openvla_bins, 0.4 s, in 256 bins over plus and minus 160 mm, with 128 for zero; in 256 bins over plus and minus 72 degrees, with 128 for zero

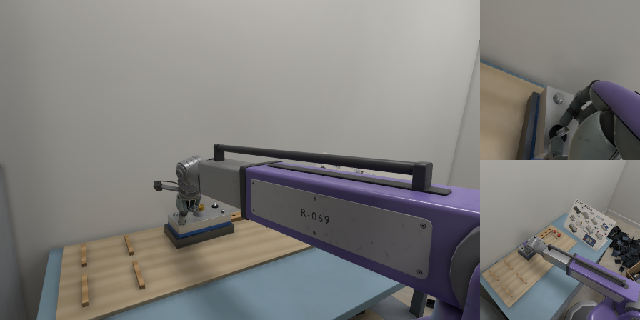R -185 196 845, -11 97 21, -20 -22 95, 2, tips 18 31 105, 18 62 104, 7 32 71, -8 29 66, -17 31 58. Base. Camera 473, 4 -97 -23

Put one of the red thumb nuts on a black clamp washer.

129 101 122 128 128 128 33 127 124 128 127 134 129 128 129 136 128 129 133 127 128 134 128 128 128
